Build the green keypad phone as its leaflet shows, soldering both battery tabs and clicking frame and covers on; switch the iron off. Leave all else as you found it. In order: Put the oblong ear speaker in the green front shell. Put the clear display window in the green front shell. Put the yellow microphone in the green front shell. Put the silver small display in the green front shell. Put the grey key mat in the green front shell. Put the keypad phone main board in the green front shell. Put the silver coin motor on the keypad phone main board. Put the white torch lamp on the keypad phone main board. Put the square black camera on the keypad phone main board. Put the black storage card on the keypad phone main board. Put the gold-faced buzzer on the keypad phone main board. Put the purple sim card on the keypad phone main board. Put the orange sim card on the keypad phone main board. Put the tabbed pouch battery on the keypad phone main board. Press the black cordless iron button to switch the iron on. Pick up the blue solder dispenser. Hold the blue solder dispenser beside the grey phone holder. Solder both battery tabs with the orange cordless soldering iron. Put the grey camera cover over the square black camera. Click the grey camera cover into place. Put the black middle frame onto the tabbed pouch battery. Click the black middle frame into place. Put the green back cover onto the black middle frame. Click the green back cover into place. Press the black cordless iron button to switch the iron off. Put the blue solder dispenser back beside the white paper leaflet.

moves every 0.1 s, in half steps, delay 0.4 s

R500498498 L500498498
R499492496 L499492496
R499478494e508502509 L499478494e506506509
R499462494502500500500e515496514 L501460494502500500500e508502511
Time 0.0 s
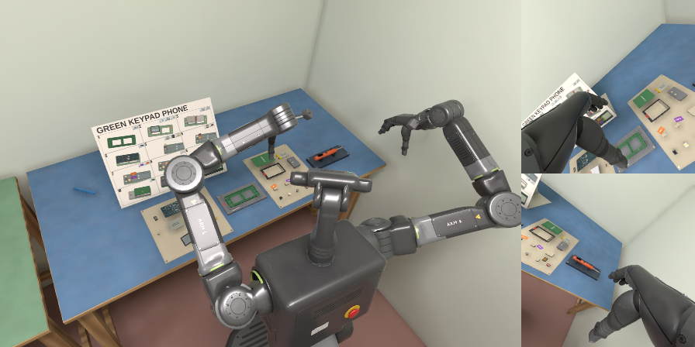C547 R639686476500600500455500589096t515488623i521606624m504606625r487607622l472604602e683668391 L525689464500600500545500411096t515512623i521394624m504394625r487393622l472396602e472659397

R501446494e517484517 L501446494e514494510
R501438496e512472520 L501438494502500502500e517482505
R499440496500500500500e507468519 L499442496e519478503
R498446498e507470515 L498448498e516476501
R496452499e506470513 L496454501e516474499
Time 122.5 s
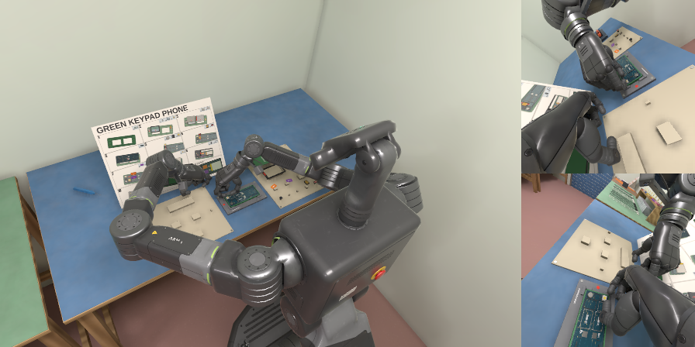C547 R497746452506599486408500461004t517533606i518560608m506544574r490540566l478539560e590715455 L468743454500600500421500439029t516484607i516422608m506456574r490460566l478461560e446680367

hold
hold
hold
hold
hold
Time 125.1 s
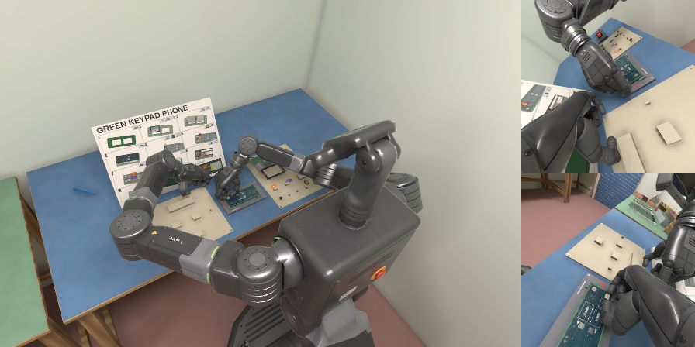C547 R498749452509599486416500446004t517533606i518560608m506544574r490540566l478539560e586712455 L468743454500600500421500439029t516484607i516422608m506456574r490460566l478461560e446680367

R497484508
hold
hold
hold
R523496501502500501500i500501500
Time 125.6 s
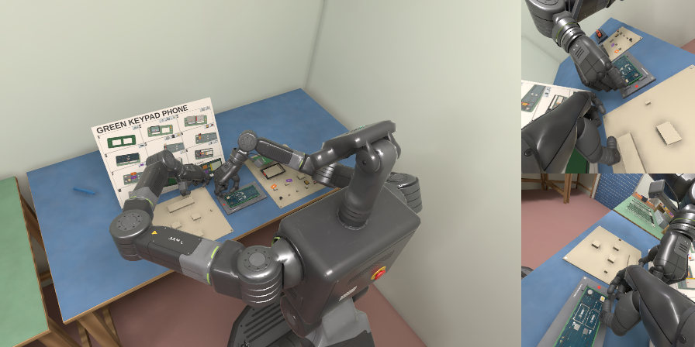C547 R497744453509599486416500446004t517533606i518560608m506544574r490540566l478539560e584710456 L468743454500600500421500439029t516484607i516422608m506456574r490460566l478461560e446680367

R548494503503500502500
R580496504507500504500
R598498504507498504500
R611500505507498504500
R615502506507498504500
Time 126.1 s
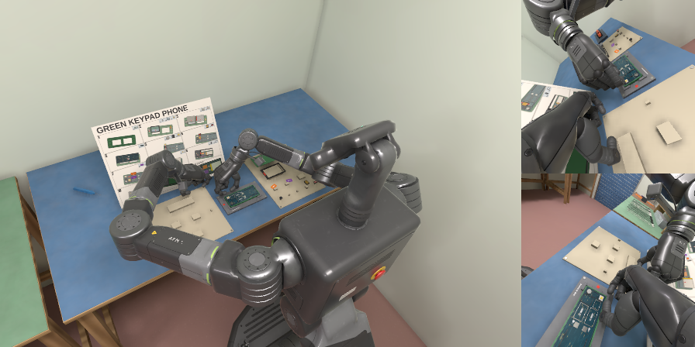C547 R498744454509599486416500446004t517533606i518561608m506544574r490540566l478539560e585710457 L467743454500600500421500439029t516484607i516422608m506456574r490460566l478461560e446680367

R618502505508498505500
R614504505508498505500
R607504505507498504500
R593506503505498503500
R574510503506498502500
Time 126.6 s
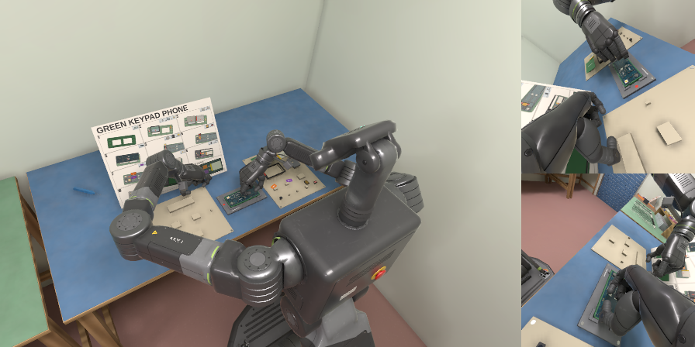C547 R522744455505600493416500445004t517533606i518561608m506544574r490540566l478539560e608716459 L468743454500600500421500439029t516484607i516422608m506456574r490460566l478461560e446680367

R551514502
R527512499
R510504499500500500500
hold
hold
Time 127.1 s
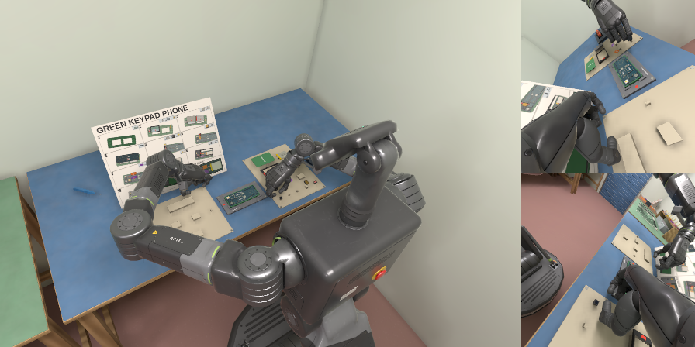C547 R544746456501600499417500444004t517533606i518561608m506544574r490540566l478539560e633715457 L468743454500600500421500439029t516484607i516422608m506456574r490460566l478461560e446680367

R501498498
hold
hold
R499500497
hold
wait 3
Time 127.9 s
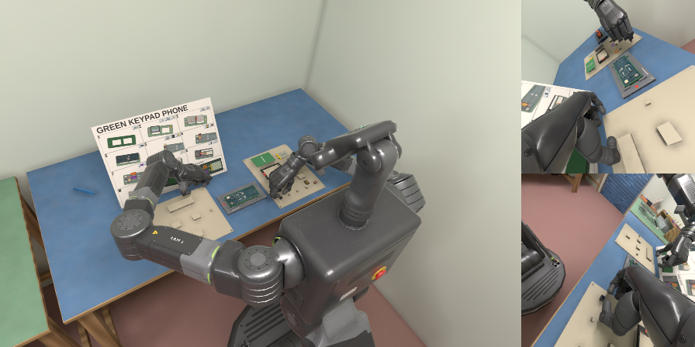C547 R547747457501600499417500444004t517533606i518561608m506544574r490540566l478539560e637715455 L468743454500600500421500439029t516484607i516422608m506456574r490460566l478461560e446680367

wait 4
R503504495
R504510493500502500500
R504514493
R503512495
hold
hold
R500498500
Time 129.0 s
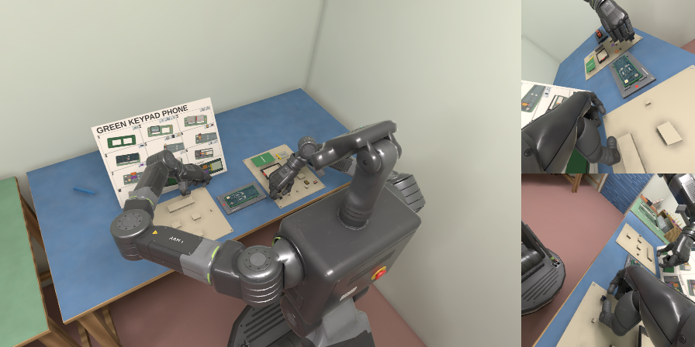C547 R547748456501600499417500444004t517533606i518561608m506544574r490540566l478539560e637716455 L468743454500600500421500439029t516484607i516422608m506456574r490460566l478461560e446680367

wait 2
R501498498
Rt500503500i500497500
Rt500505500i500495500
Ri500495500
Ri501495500
Rt500498499i500498499
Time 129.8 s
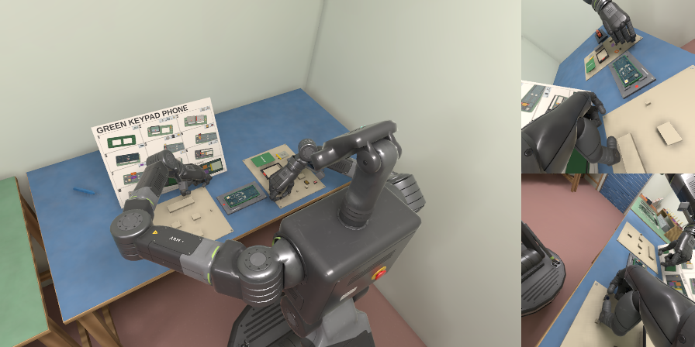C547 R547750456501600499417500445004t517533606i518561608m506544574r490540566l478539560e638716454 L468743454500600500421500439029t516484607i516422608m506456574r490460566l478461560e446680367

Rt501500498i501497498m500500498r500500498l501501498
Rm500500497r500500497
Rt500503499i500497499m500500497r500500497l501500497
Rm500500497r500500497l500500498
Rt500504499m500500497r500500497l500500498
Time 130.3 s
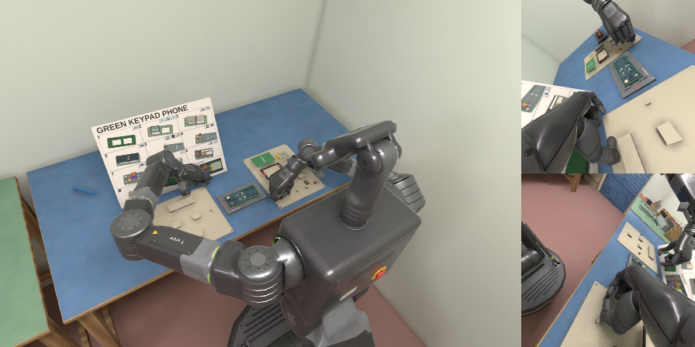C547 R547750456501600499417500445000t517535606i519556608m506544574r490540566l478539560e638716454 L468743454500600500421500439029t516484607i516422608m506456574r490460566l478461560e446680367

Rm500500497l500500498
Rm500500497r500501498l500501498
R501492498
R501478498
R501474498
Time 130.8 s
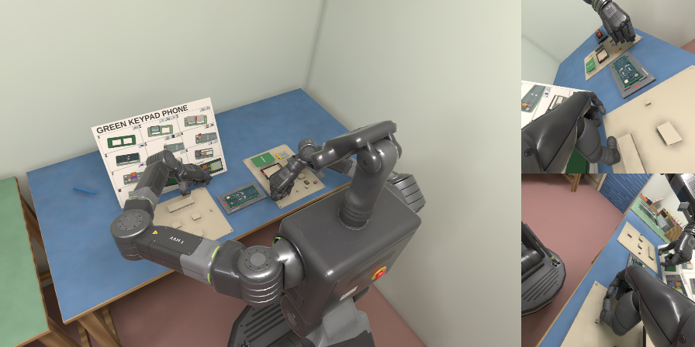C547 R547750456501600499417500445000t518535606i519556608m507544569r490540561l479540556e638716454 L468743454500600500421500439029t516484607i516422608m506456574r490460566l478461560e446680367

R501482498
R501494498
hold
hold
R479492496
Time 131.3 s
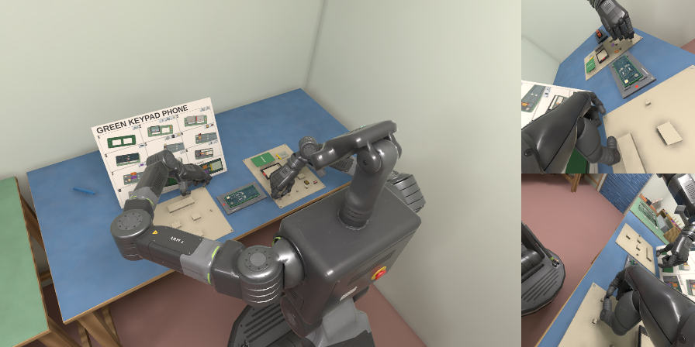C547 R547747456501600499417501445000t518535606i518556608m507544566r490541560l478541554e638715455 L468743454500600500421500439029t516484607i516422608m506456574r490460566l478461560e446680367

R455486492
R423486486
R405492484500502500500
R390496481
R384498480
R384498480
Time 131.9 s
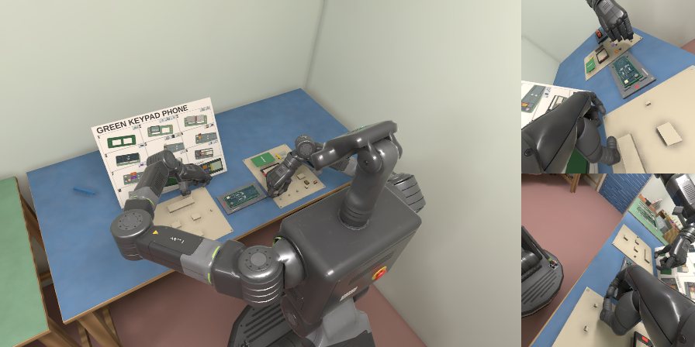C547 R542745455501600499417500445000t518535606i518556608m507544566r490541560l478541554e634716456 L468743454500600500421500439029t516484607i516422608m506456574r490460566l478461560e446680367

R386498481502502501500
R401500484
R416504486
R440512490501502503500
R462516492
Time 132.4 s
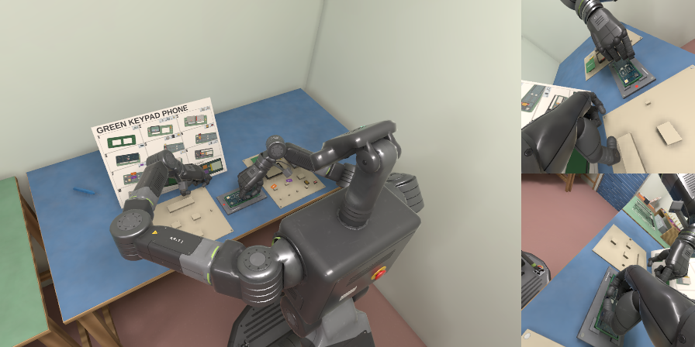C547 R515745451502600498416501445000t518535606i518556608m507544566r490541560l478541554e609718458 L468743454500600500421500439029t516484607i516422608m506456574r490460566l478461560e446680367

R483512496
hold
hold
hold
hold
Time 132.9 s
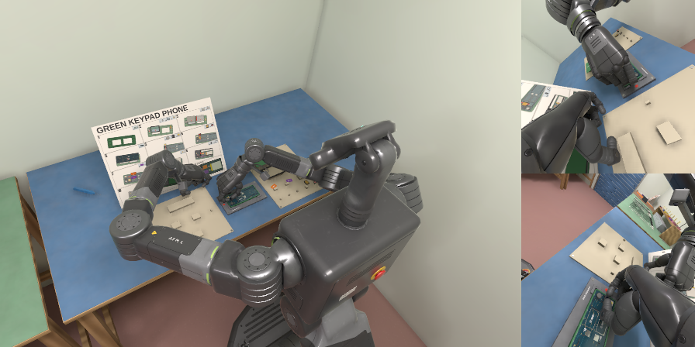C547 R498747448501600499415501447000t518535606i518556608m507544566r490541560l478541554e592716455 L468743454500600500421500439029t516484607i516422608m506456574r490460566l478461560e446680367

hold
R504498500
hold
hold
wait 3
R502496501
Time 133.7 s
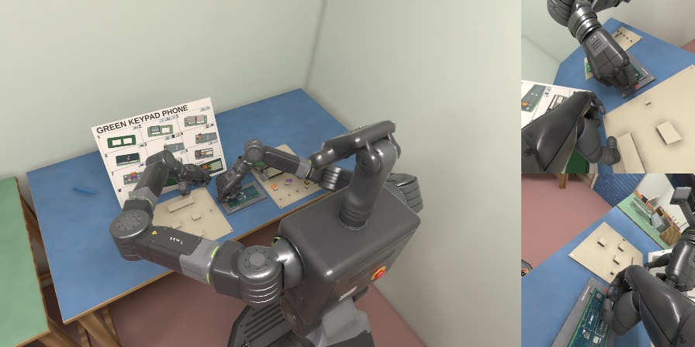C547 R498748449501600499415500447000t518535606i518556608m507544566r490541560l478541554e591716455 L468743454500600500421500439029t516484607i516422608m506456574r490460566l478461560e446680367

hold
hold
R503500499
R503504499500498500500
R503506499
R503504499
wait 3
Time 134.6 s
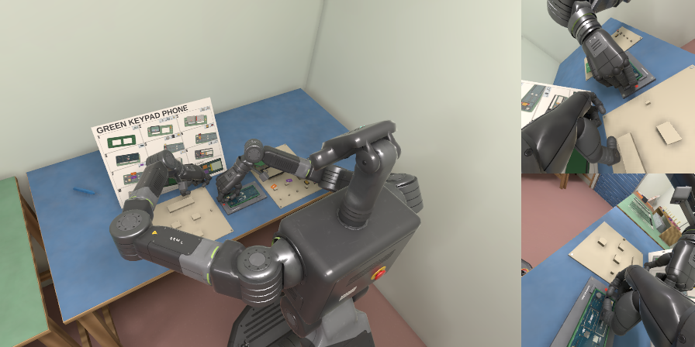C547 R498748449501600499416500446000t518535606i518556608m507544566r490541560l478541554e591716455 L468743454500600500421500439029t516484607i516422608m506456574r490460566l478461560e446680367

Rt500502499i500498499
Rt501500500i500499500
Rt500499500i500501500
Rt500498500i500502500
Rt500497500i500504500
Rt500499500i500504500m500500504r500500502l500499502
Rm500500506r500500503l500499504
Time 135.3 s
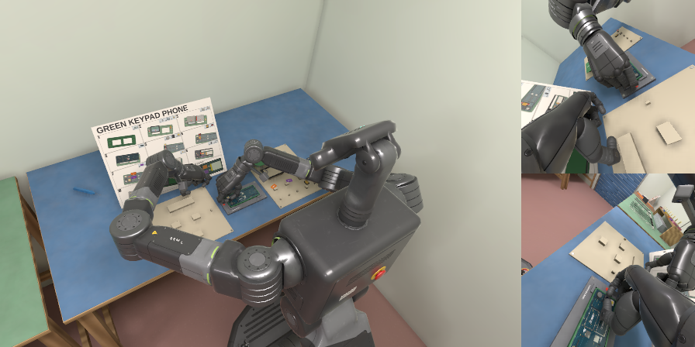C547 R498749449501600499416500446000t518535607i518556609m507544566r490541560l478541554e591716454 L468743454500600500421500439029t516484607i516422608m506456574r490460566l478461560e446680367

Rm500500506r500500504
R503492499l501499503
R504480500m500500502r500500502l501500501
R508470505r500500502l501500501
R515468517l500500501
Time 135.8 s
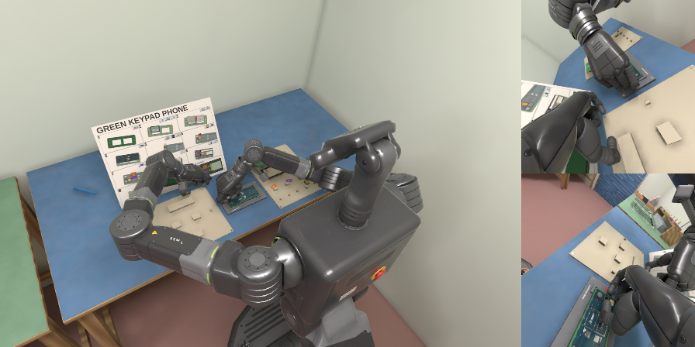C547 R498749449501600499416500446004t518533606i519560608m507544570r490541561l478540556e591716454 L468743454500600500421500439029t516484607i516422608m506456574r490460566l478461560e446680367

R523472524
R524478522
R517486514
R509492508
hold
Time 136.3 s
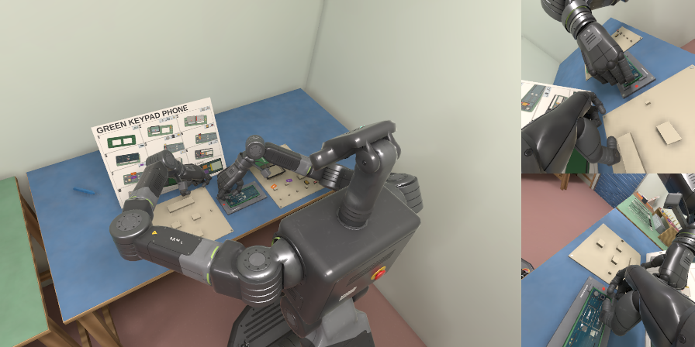C547 R500744451501600499416500446004t518533606i518561608m507544574r490541565l479539559e592715456 L468743454500600500421500439029t516484607i516422608m506456574r490460566l478461560e446680367

hold
hold
R523496505498512499500t500499500i500501499
R548496514498526499500
R579498525497542498500
R599500531496552500500i499500500
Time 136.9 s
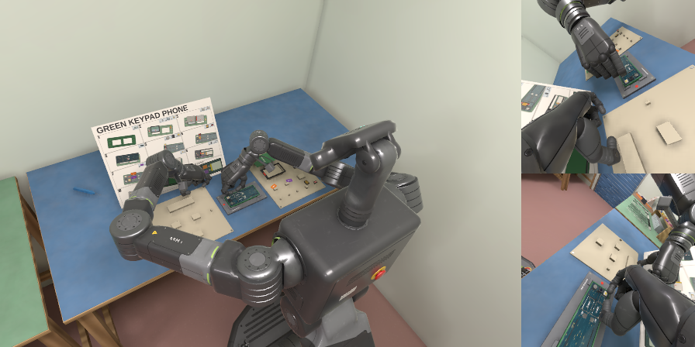C547 R502742454501600499416500446004t518533606i519561608m507544574r490541566l478539560e594714458 L468743454500600500421500439029t516484607i516422608m506456574r490460566l478461560e446680367

R610502536494558498500
R613504535494560498500
R613504535494560498500
R615504536494560498500
R615502536493560500500
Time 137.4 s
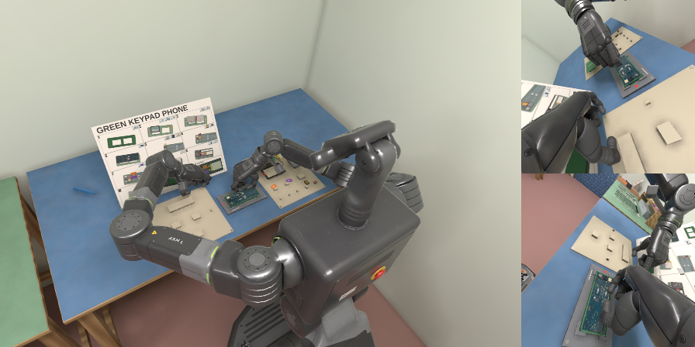C547 R515742458501600497405500468005t518533606i518562607m507544574r490541566l478539560e609717458 L468743454500600500421500439029t516484607i516422608m506456574r490460566l478461560e446680367

R615504536494560501500
R613504535494560501500
R613504535494562501500
R613502535494562501500
R611504534496560502500e600454445
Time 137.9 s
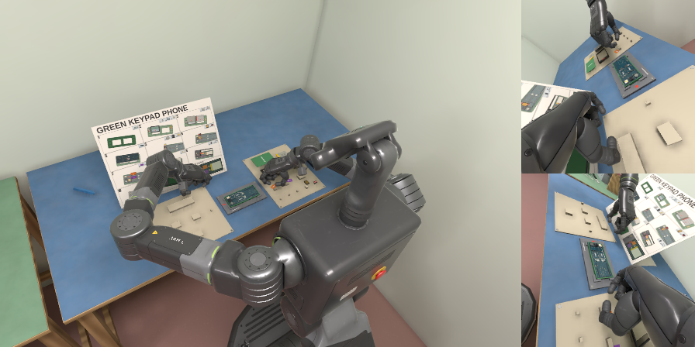C547 R542743466498600491401500517005t518532606i518562608m507544574r490541566l478539560e639718452 L468743454500600500421500439029t516484607i516422608m506456574r490460566l478461560e446680367

R604504531496554502500e585456446
R592506527496550502500
R572510521496540502500
R552516515499530502500
R528512509500518500500
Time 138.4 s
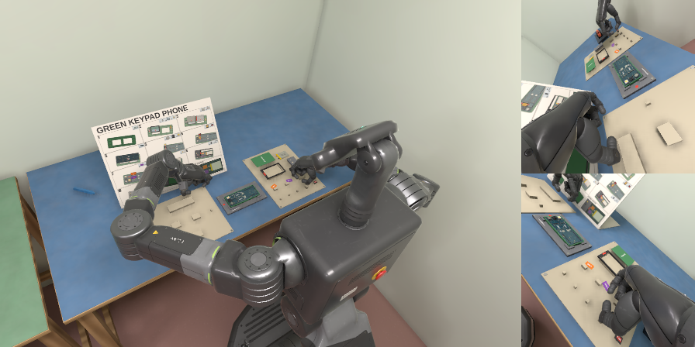C547 R569744475491599489423500563005t518532606i518562608m507544574r490541566l478539560e666709440 L468743454500600500421500439029t516484607i516422608m506456574r490460566l478461560e446680367

hold
hold
hold
hold
R499498497
